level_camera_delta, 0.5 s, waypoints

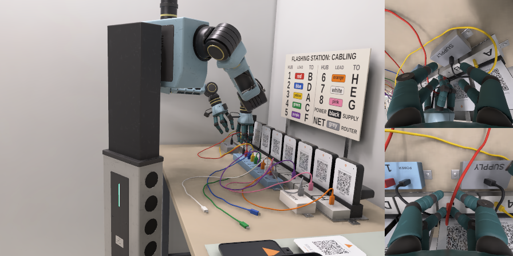R 262 330 1535, 0 100 0, -19 0 98, 17, tips 19 -17 131, 19 17 131, -19 7 131, -19 -10 131. L 185 296 1620, 40 88 -27, 56 0 83, 39, tips 19 27 131, 19 -28 131, -19 -28 132, -19 27 131. Base. Camera 407, 1 18 98, 100 -3 0

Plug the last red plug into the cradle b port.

R506504511500500500500t500502500i500500500m500461468r500539471 L500500500500500500499t500500500i500500500m500500500r500500500 B500501501
